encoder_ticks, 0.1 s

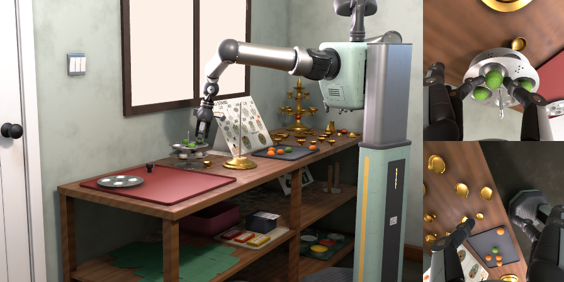R joints 127 59 -133 107 -75 15 -47, 489 -383 199, -1 0 -100, -100 0 1, 69, tips 0 -44 145, 23 101 131, 0 43 147, -23 101 131. L joints 113 63 -129 98 -68 -4 82, 531 473 122, 13 15 -98, -77 64 -1, 31, tips 0 26 145, 23 -89 139, 0 -23 146, -23 -87 141. Torso joints 731. Base. Camera -1413 1855 532, 79 -59 -17, -60 -80 0
3493,2714,540,3266,1190,2217,1514,69,0,-44,145,23,101,131,0,43,147,-23,101,131,3333,2768,580,3159,1269,2003,2984,31,0,26,145,23,-89,139,0,-23,146,-23,-87,141,731,0,0,2048

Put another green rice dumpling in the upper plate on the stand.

3493,2714,540,3266,1190,2217,1514,69,0,-44,145,23,104,128,0,43,147,-23,103,129,3331,2765,581,3160,1269,2003,2987,16,0,22,144,23,-89,140,0,-17,145,-23,-86,141,732,0,0,2048
